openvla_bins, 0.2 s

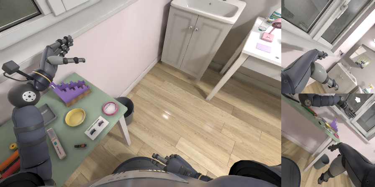R 96 306 532, -27 35 90, -75 -66 2, 96, tips 15 -13 123, 24 106 124, 6 106 125, -10 40 66, -21 40 59. L -243 -165 483, 81 -43 39, 56 78 -29, 96, tips 15 12 123, 21 -106 124, 4 -106 125, -13 -107 122, -28 -104 102. Base. Head -3 57. Camera 604, 0 -55 -84

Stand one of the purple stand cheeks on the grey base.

128 128 128 128 128 128 255 128 128 128 128 128 128 128 128 128 128 128 128 128 128 128 128 128 128 128 128 128 255 128 128 128 128 128 128 128 128 128 128 128 128 128 128 128 128 128 153 128 128
